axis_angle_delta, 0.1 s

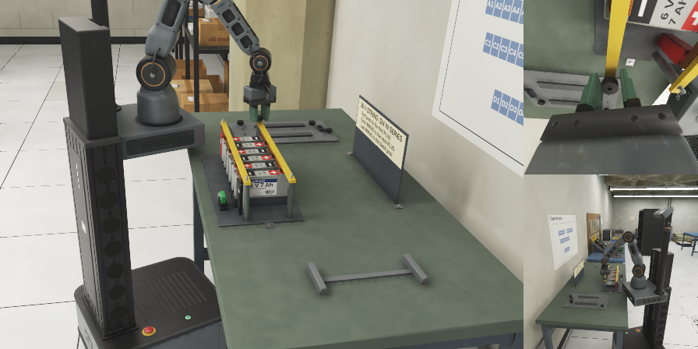R 339 -188 143, 1 -1 -100, -100 5 -1, 30. Base. Camera -580 -1649 739, 49 76 -42, 85 -52 4

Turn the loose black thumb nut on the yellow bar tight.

position: 0.1 -1.7 0.0; rotation: -0.04 0.79 -0.61 0.5; gripper: 2.8
base: 0.0 0.0 0.0
